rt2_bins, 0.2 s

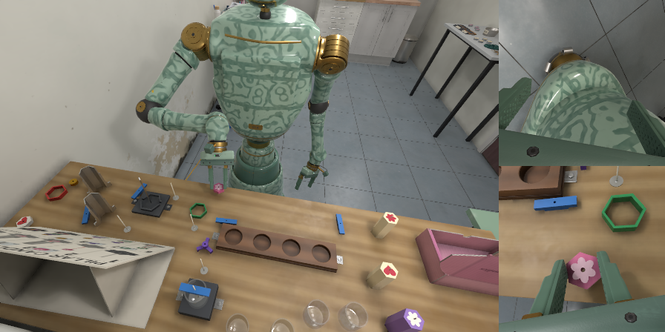R 450 -79 888, 63 15 -77, 23 -97 0, 35. L 39 289 473, 39 -18 -90, 61 -68 40, 110. Base. Camera 931 103 1522, -68 -11 -72, -18 98 3

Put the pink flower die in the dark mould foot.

0 131 111 148 128 128 135 197 128 128 128 128 128 128 0 128 128 128
